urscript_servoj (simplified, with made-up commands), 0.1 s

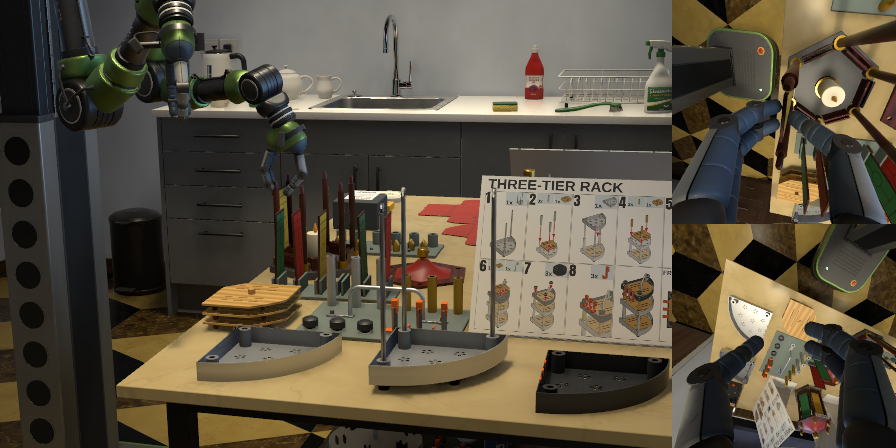R joints 22 3 137 -25 -104 -155, 402 -400 416, 0 0 -100, -49 87 0, 45, tips 0 -31 145, 12 31 147, -12 31 147. L joints -24 -11 109 -14 -68 -153, 405 91 180, -13 -2 -99, 99 1 -13, 7, tips 0 13 145, 12 -11 146, -12 -11 146. Torso joints 836. Base. Camera 1208 -2120 639, -29 93 -22, 96 29 -2
right: servoj([0.3856, 0.0460, 2.3835, -0.4291, -1.8205, -2.7066])
right: rq_move(164)
right: set_thumb([0.000, -0.031, 0.145])
right: set_index([0.012, 0.031, 0.147])
right: set_middle([-0.012, 0.031, 0.147])
left: servoj([-0.4215, -0.1954, 1.8980, -0.2368, -1.1799, -2.6686])
left: rq_move(241)
left: set_thumb([0.000, 0.013, 0.145])
left: set_index([0.012, -0.011, 0.146])
left: set_middle([-0.012, -0.011, 0.146])
set_torso([0.836])
set_base([0.000, 0.000, 0.0000])

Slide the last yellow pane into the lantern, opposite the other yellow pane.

right: set_thumb([0.000, -0.032, 0.145])
right: set_index([0.012, 0.030, 0.146])
right: set_middle([-0.012, 0.030, 0.146])
left: rq_move(219)
left: set_thumb([0.000, 0.018, 0.145])
left: set_index([0.012, -0.017, 0.146])
left: set_middle([-0.012, -0.017, 0.146])
set_base([0.000, 0.000, 0.0001])
